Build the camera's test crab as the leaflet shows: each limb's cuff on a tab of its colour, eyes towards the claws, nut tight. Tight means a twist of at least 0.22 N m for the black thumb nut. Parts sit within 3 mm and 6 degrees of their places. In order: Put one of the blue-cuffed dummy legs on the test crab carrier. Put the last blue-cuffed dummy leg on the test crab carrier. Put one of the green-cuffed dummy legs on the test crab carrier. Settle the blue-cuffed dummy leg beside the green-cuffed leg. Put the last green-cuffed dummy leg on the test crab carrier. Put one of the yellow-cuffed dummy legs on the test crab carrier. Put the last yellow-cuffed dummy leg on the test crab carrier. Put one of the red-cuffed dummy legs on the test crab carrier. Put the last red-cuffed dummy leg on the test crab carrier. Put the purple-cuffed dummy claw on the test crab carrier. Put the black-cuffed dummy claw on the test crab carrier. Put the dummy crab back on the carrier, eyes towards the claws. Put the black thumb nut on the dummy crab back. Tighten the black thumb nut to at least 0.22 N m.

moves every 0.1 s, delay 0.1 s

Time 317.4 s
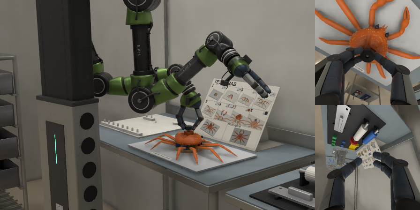C511 R584562616568571480526503597025t500479645i512520647m488521647e483573665 L528613716491599504590510459023t500522643i512482645m488482645e433569737

Lt500477490i500519493m500521492
Lt500478491i500518493m500520492
Lt500479492i500517494m500519493
L499498500499508500500t500480492i500516494m500517493
L499498499499521500500i500515494
L499498499499539500500t500481493
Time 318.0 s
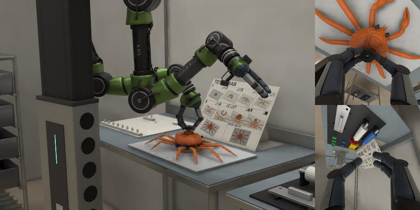C511 R584562616568571480526503597025t500479645i512520647m488521647e483573665 L528613716491599505590510457023t500522644i512482646m488482646e433569738

L499498499500556500500
L498498499500567500500
L498498499499573500500m500516494
L498498499499575500500
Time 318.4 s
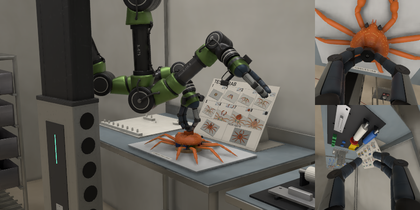C511 R584562616568571480526503597025t500479645i512520647m488521647e483573665 L528613716494599509554511417023t500522644i512482646m488482646e437568738

L498498499499575500500
L498498499499563500500t500491497i500507497m500508497
L498498499499541500500t500501500i500501500m500501500
L499498499499512500500t500502500i500499500m500499500
